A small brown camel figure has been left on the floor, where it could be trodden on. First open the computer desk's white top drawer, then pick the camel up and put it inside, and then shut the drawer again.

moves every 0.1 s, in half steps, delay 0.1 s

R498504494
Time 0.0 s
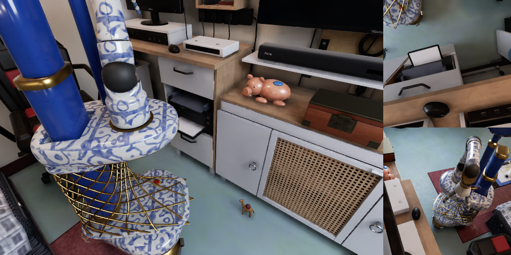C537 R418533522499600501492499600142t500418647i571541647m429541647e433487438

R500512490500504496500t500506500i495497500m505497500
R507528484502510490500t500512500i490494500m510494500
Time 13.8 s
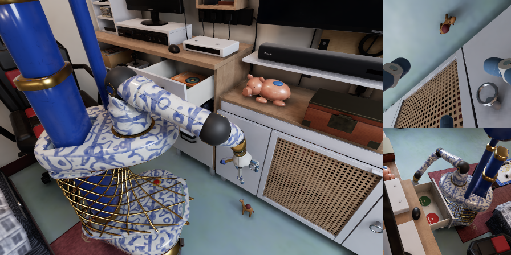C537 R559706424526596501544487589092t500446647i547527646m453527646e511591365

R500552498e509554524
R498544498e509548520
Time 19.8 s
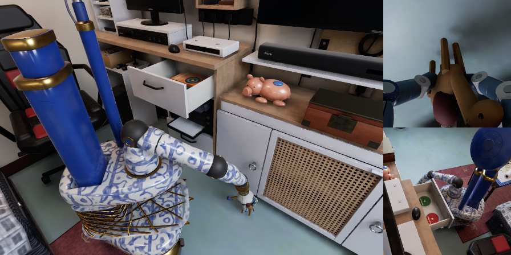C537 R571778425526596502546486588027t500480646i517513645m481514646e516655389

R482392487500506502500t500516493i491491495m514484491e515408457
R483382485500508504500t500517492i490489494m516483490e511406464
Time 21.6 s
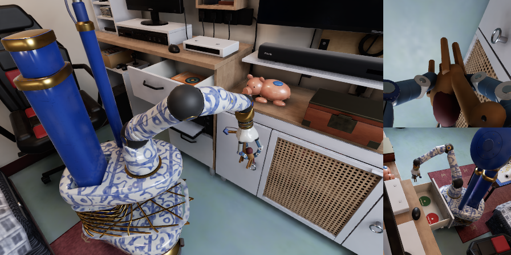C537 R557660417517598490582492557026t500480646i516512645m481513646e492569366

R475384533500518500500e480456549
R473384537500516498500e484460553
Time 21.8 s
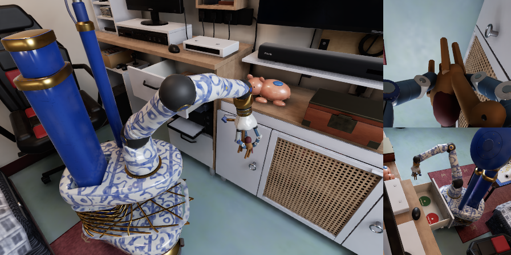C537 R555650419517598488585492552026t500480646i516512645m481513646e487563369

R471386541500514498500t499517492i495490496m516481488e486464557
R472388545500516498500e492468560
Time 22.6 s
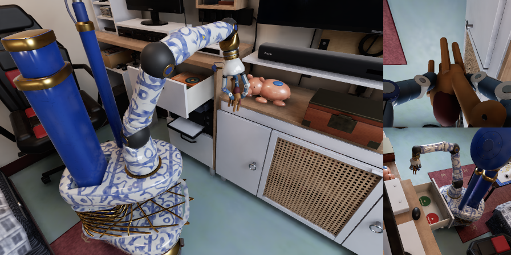C537 R542599442518597483594487531026t500480646i516512645m481513646e473548388

R446406560504516496500t499517492e516498571
R438414562506516494500t499517492e514502570
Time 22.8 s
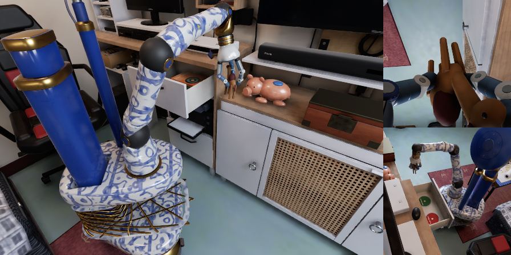C537 R537588449519597482596486525026t500480646i517512645m481513646e472546394

R428426563508516494500t499517492
R420438565512516496500t499518492
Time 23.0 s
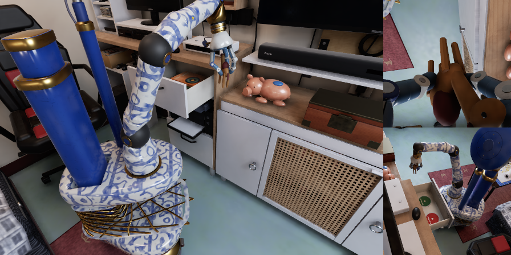C537 R531579457520596483597483519026t500480646i517512645m481513646e471545399

R412450565514516496500t498518492i497491497
R406462563514516496500t498518492
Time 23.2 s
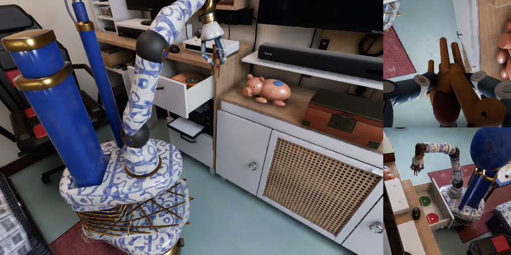C537 R524574463521597485597481514026t500480646i517512645m481513646e468544404

R402474561516516495500t498518491
R398486560520516495500t498518491e497502536
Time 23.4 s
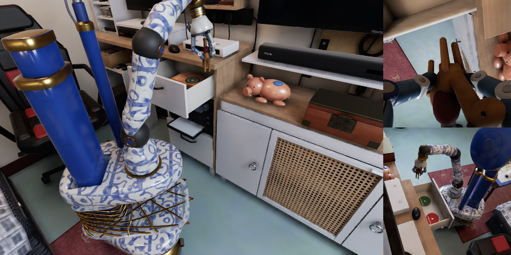C537 R515570471522597488597479507027t500480647i517512645m481513646e464542409

R396496556520514495500t498518491
R396502554520514497500t498518492
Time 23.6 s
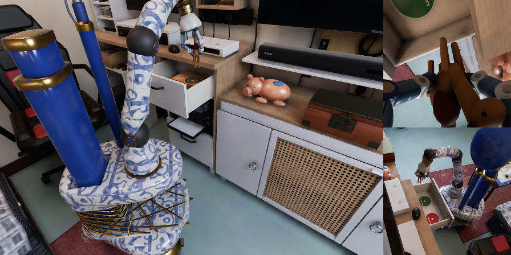C537 R501568482524597494597476497027t500480646i517512645m481513646e460541411

R394504556522514497500t498518492
R396504556522514497500t498518492i498490497
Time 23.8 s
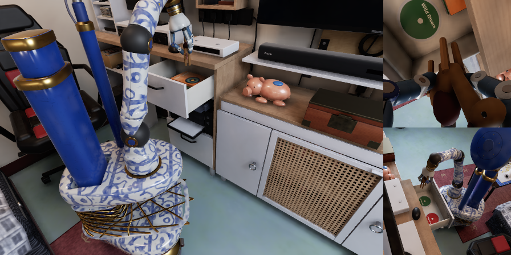C537 R490568489525597499596475490027t500480646i517512645m481513646e455540413

R400504553522512497500t498518492
R408504551522510499500t498518492
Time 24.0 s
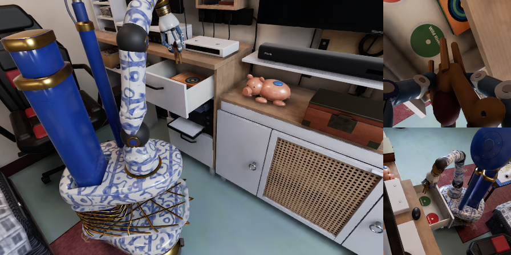C537 R479568497527596504595474483027t500480647i517511645m481513646e452540415

R421504541518508501500t498518492
R443504528512506502500t498518492
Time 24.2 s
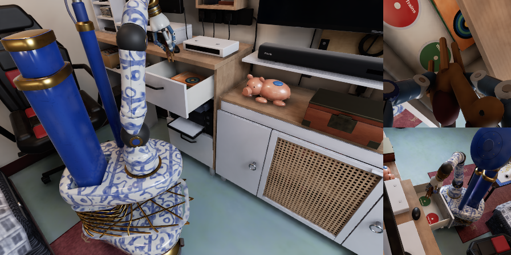C537 R469568503527596510594475478027t500479647i517511645m481513645e451540417

R466504513508504502500t498518491i497491497
R486502500t498518491
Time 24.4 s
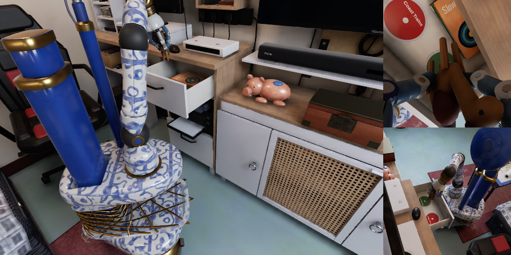C537 R464569507528595512594476475027t500479647i517511645m481513645e451541420

R498500492504500500500t498518491
Rt498518492
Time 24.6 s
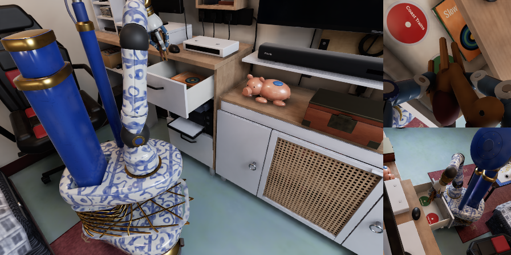C537 R463569508527595513594477474027t500479647i517511645m481513645e452541420

Rt498518492
R502508490498498502500t498518492
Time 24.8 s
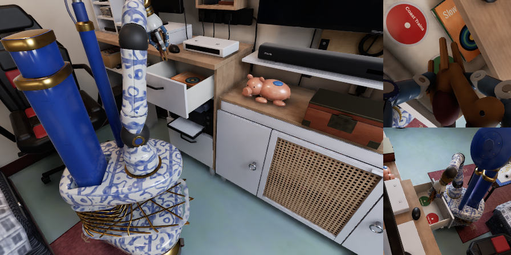C537 R463569508528595513594476474027t500479647i517511645m481513645e451541420

R500522488492498502500t498518492i498491498
R500538488486500502500t498518492
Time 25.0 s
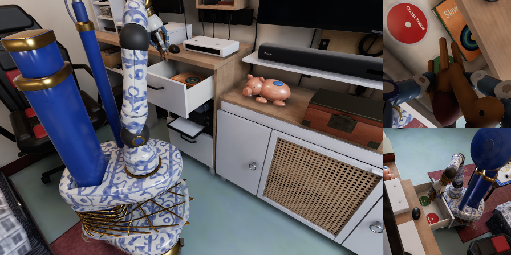C537 R463569508527595513594477474027t500479647i517511645m481513645e452541420

R498554488480500505500t498518492m515481488e556528562
R496568488474500507500t498518491e560534570
